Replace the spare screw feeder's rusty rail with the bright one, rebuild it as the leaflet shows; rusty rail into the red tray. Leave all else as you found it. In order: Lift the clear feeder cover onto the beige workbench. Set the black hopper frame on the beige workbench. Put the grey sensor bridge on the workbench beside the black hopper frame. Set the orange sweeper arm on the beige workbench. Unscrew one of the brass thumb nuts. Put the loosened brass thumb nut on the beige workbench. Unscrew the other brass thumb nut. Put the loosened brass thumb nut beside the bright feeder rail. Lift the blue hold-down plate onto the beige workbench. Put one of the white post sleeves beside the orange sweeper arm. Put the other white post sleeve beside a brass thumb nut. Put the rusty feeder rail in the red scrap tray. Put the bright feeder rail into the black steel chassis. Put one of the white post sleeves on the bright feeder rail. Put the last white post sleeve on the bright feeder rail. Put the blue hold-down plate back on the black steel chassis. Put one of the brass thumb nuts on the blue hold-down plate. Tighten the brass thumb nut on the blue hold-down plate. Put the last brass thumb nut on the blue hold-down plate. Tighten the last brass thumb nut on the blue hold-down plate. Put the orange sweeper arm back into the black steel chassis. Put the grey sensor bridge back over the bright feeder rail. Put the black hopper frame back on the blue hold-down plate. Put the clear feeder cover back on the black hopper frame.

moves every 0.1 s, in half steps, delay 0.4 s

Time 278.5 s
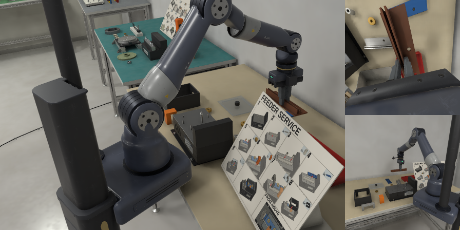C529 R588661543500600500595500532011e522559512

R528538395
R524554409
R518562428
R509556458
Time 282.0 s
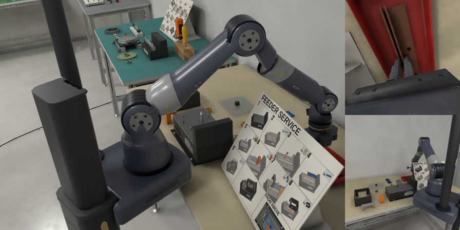C529 R602694500500600500595500533013e542577492

R492460516
R489470536
R480480566500494500500
R470486593500482500500
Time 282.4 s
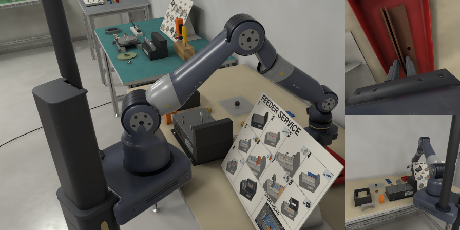C529 R603691500500600500595500533020e541575492

R462492607500448500500
R455496611500416500500
R444500607500402500500
R436500601500400500500
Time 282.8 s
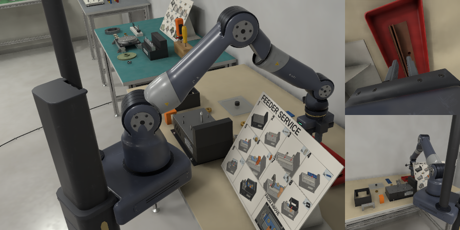C529 R600685508500600500594500534025e537571497

R424502584502404500500
R419504564502412500500
R433508538500432500500
R454510517500454502500
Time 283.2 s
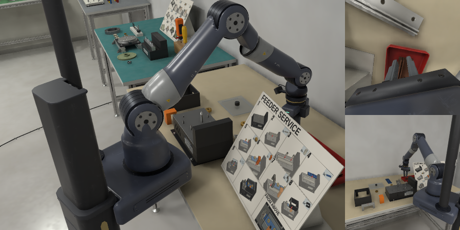C529 R590684532500600499562500579025e532569510

R476506503502478502500
R492502498
R498500498500500500500
hold
